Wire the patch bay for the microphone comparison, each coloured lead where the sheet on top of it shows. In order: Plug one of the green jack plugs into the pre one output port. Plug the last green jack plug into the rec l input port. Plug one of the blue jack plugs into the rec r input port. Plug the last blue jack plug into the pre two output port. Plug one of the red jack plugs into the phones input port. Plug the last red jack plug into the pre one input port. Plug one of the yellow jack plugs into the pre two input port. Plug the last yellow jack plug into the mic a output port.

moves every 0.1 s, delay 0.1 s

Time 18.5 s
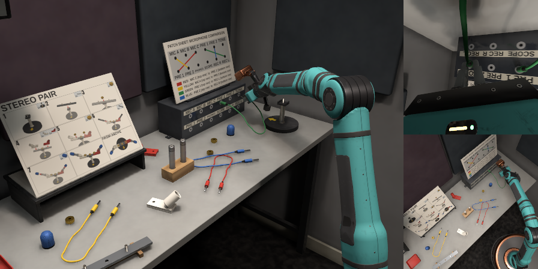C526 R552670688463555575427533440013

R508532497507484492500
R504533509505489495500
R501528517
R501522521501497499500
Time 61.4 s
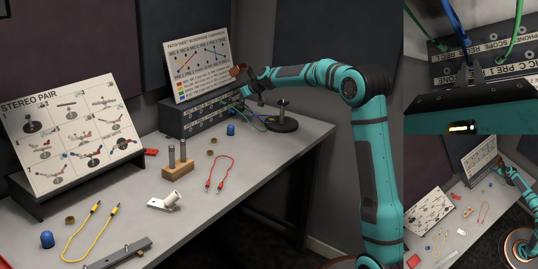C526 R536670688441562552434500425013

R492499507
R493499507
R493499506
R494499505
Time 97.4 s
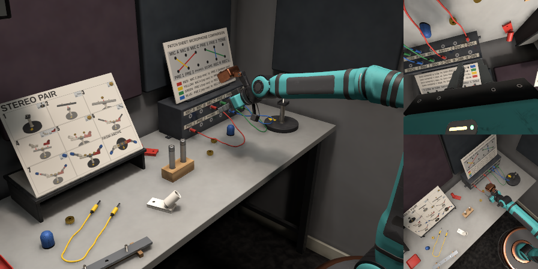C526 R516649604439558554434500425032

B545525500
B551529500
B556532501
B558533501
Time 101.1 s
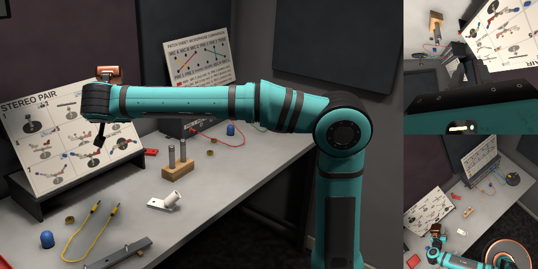C526 R434624513498557582400500498032

R491569480499508500500
R491568481499508500500
R491568482499508500500
R491567481499508500500
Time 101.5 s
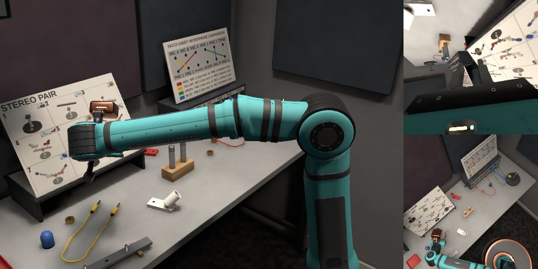C526 R430647506506557582400499507032

R492567482499508500500
R492566483499508500500
R494561488499506500500
R497553494499505500500
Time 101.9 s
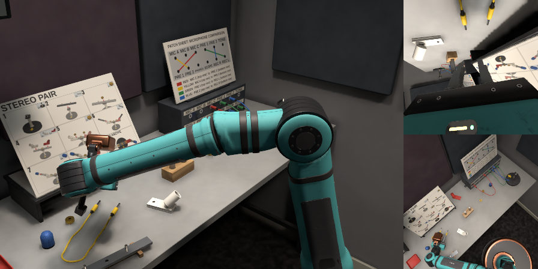C526 R427670500513558580401499516032

R500539500
R502526504
R502514504
hold
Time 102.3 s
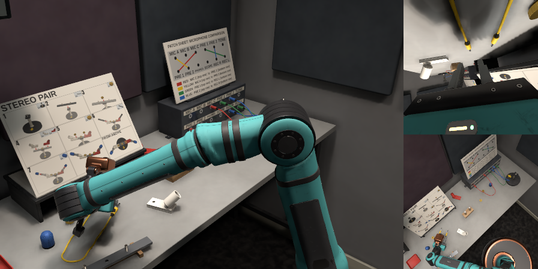C526 R427683500516558580402500520032

hold
hold
R501501501
R501505502499501500500
R501512506
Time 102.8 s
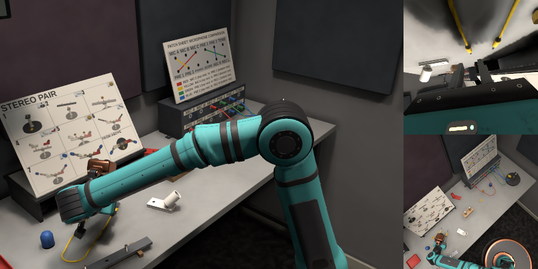C526 R427684501516559579402500520032

R502518508498502500500
R502520509
R502520508
R502516506
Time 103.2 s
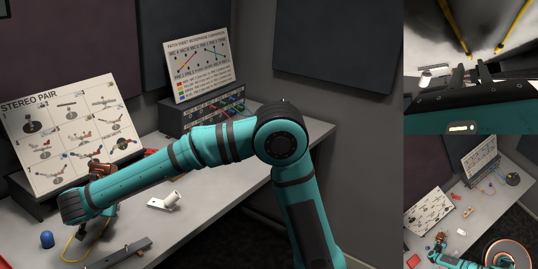C526 R427690503517560578402500522032

R502512504
R502506502
hold
hold
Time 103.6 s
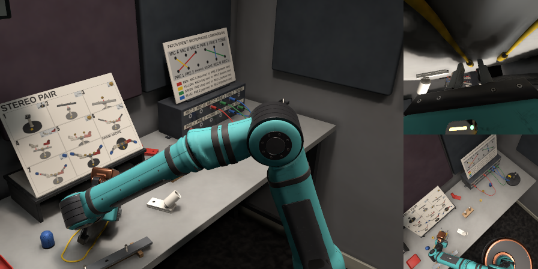C526 R427695505518560578402500522032

R501498500500500500468
hold
hold
hold
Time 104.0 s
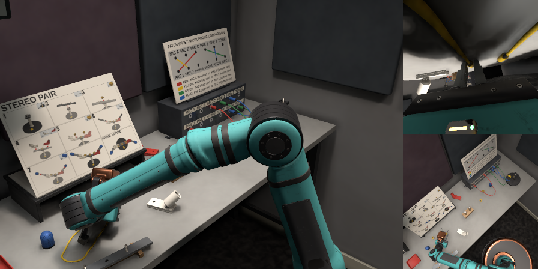C526 R427695505518560578402500522013

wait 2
R501493499
R501486498
R501472497
R501460494
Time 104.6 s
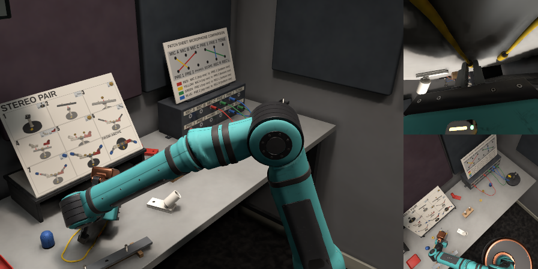C526 R427692505518560578402500522012

R499445487501500500500
R496436479
R493429471502500500500
R492427465502500499500
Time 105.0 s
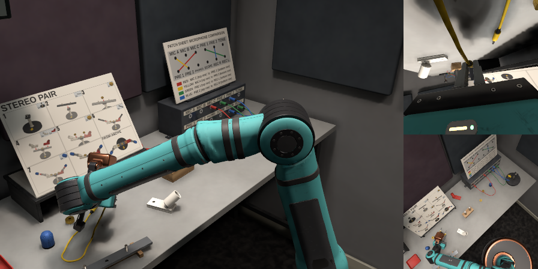C526 R427675500517560578402500521012

R496426464503500499500
R501425464
R509424468503500500500
R514424471
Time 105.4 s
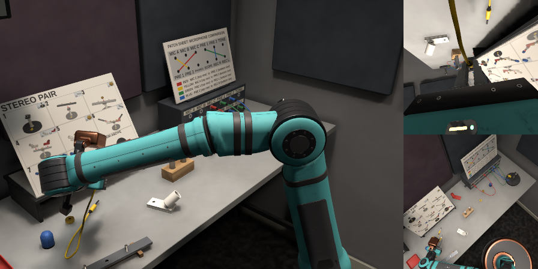C526 R425651489518558580402500521012

R517423476
R518421481
R518421489
R518421498
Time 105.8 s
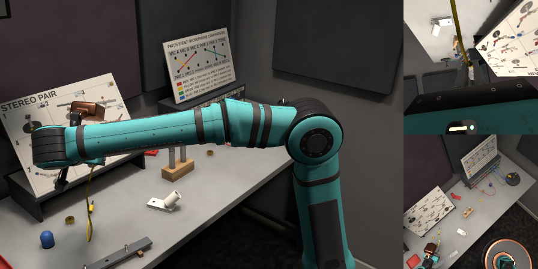C526 R430625481517557581402500521012

R518423511
R516426523
R513433533
R510441538
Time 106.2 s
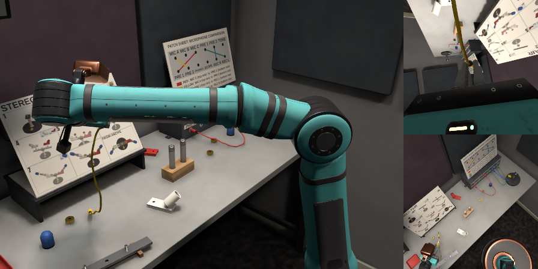C526 R436600485517557580402500521012

R509449539501498500500
R510455539501496500500
R513458536501493500500
R516461533501491500500
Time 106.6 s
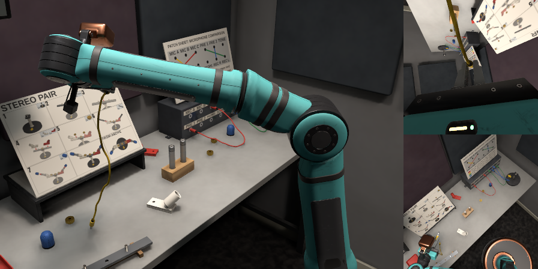C526 R438584497516557581402500519012

R517466527501489500500
R518473520501488500500
R518479514501487500500
R518482510501487501500
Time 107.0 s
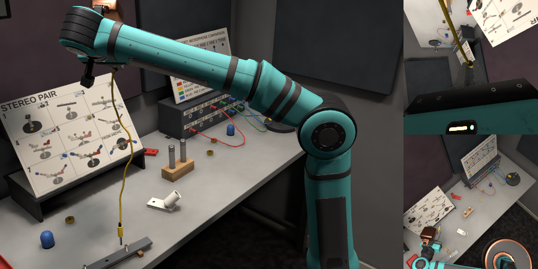C526 R443573506506556582400501507012

R517482508500488501500
R517481508500488501500
R516479508500489500500
R517478507500489500500
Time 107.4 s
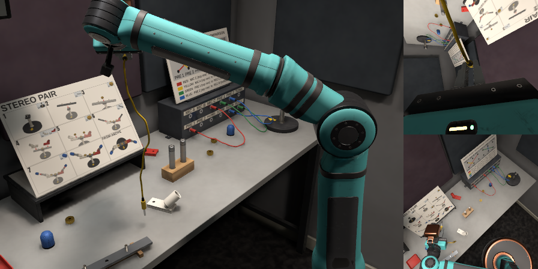C526 R448568510494556583400500493012

R516478506500489500500
R514479506500490501500
R512482504500492501500
R508486502500494500500
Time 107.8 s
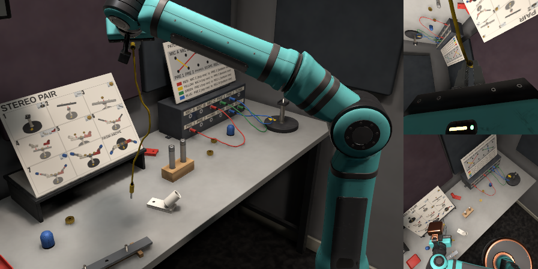C526 R453561512484556581402500481012

hold
hold
hold
R502498500
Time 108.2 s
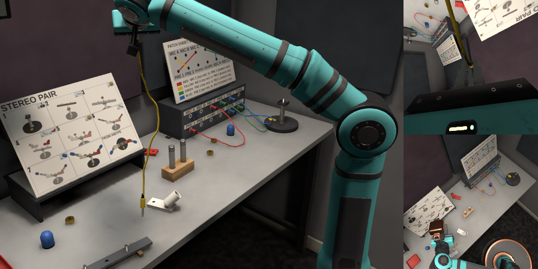C526 R454558512481556580403501477012

hold
hold
hold
hold
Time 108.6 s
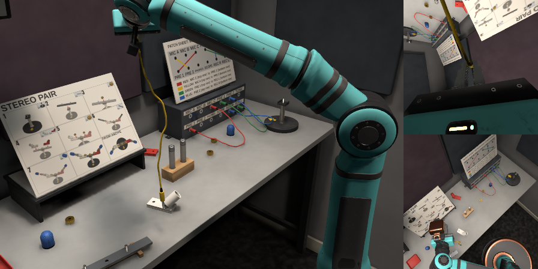C526 R454558513481556580403501477012

hold
hold
hold
hold
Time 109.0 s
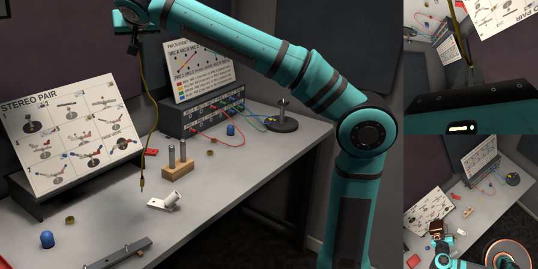C526 R454558513481556580403501477012

hold
R502499500
R503498502500499501500
R505496506500498501500
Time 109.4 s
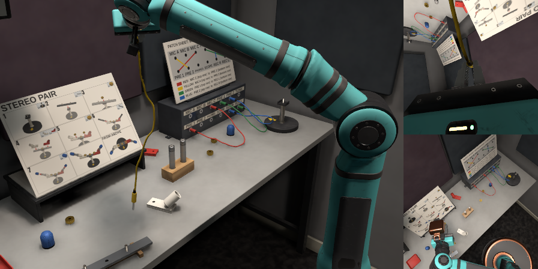C526 R455558513481556580403501477012

R508490512500496500500
R510484518500494500500
R512482524500491500500
R514483528501490501500
